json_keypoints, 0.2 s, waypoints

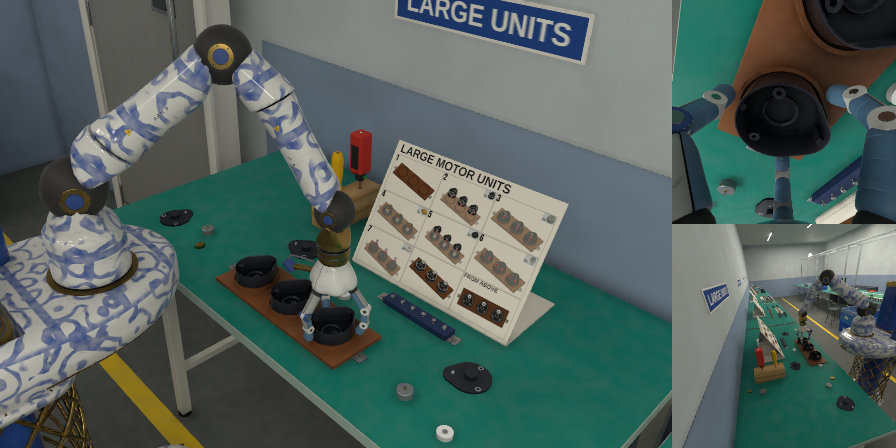R 395 -283 41, -1 1 -100, 100 -3 -1, 98, tips 0 -60 146, 48 26 147, -49 26 147. Base. Camera -301 -1019 871, 59 62 -51, 73 -69 1
{"arm": {"points": [395.9, -284.2, 160.8, 336.5, -281.6, 41.1, 454.0, -284.7, 40.5], "thumb": [0.0, -60.1, 146.2], "index": [48.5, 25.8, 146.8], "middle": [-49.0, 25.7, 146.5]}, "base": [0.0, 0.0, 0.000]}

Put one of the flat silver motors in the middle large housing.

{"arm": {"points": [395.9, -284.2, 160.8, 335.5, -281.6, 41.2, 455.0, -284.7, 40.5], "thumb": [0.0, -58.0, 146.2], "index": [49.8, 28.5, 146.8], "middle": [-49.8, 28.0, 146.5]}}
